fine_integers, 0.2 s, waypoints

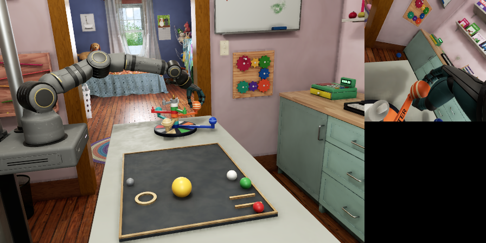R 670 259 104, 8 2 -100, 91 40 8, 39, tips 13 13 105, 18 64 105, 4 65 105. Base. Camera 403 -1028 421, 14 95 -29, 99 -17 -5
67029,25936,10445,16822,25821,876,3932,1260,1273,10455,1812,6447,10532,386,6482,10513,0,0,0

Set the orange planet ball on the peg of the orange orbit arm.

66953,25931,10939,16715,25668,1200,2477,1459,2922,10152,1710,5600,10432,386,5707,10316,-15,7,1
